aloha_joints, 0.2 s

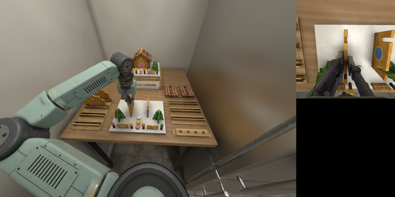R joints -75 100 71 118 77 97 137, 645 101 97, 12 0 -99, -4 -100 0, 8. Torso joints 618. Base. Head 0 43. Camera 239 0 503, 73 0 -68, 0 -100 0
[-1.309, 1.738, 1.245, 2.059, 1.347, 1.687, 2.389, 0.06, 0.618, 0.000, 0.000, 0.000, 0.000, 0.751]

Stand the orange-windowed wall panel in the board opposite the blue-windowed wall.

[-1.314, 1.728, 1.257, 2.071, 1.364, 1.676, 2.387, 0.07, 0.618, 0.000, 0.000, 0.000, -0.001, 0.751]
